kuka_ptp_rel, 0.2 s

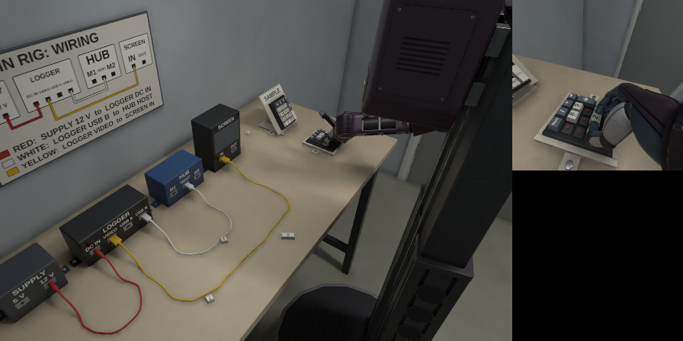R joints -33 16 5 104 -34 -66 139, 232 -388 29, 49 -18 -85, -35 -94 0, 7, tips 15 22 89, 16 48 91, 5 36 60, -9 34 54, -18 33 49. Torso joints 836. Base. Camera 74 677 730, 29 -72 -63, -92 -38 0

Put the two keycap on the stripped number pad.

PTP_REL {A1 -0.01, A2 -0.03, A3 -0.01, A4 0.05, A5 -0.05, A6 -0.03, A7 -0.01}
GRIP(19.1)
SET_thumb({thumb_x -1.8, thumb_y -6.3, thumb_z 0.5})
SET_index({index_x -1.8, index_y 11.0, index_z -0.3})
SET_middle({middle_x 0.0, middle_y 0.0, middle_z 1.1})
